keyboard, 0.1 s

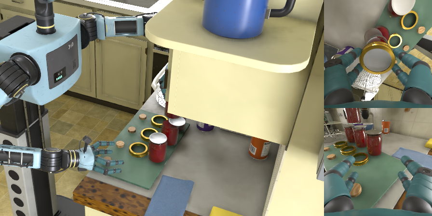R -104 962 1108, 90 21 38, 38 0 -92, 89, tips 19 -52 131, 19 52 131, -19 52 131, -19 -52 131. L 103 817 1318, 0 100 0, -99 0 -11, 58, tips 19 36 131, 19 -38 131, -19 -39 131, -19 36 131. Base. Camera 1041, 4 56 83, 100 -7 0

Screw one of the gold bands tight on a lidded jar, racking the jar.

L> d10 r1 w24 q7 x15
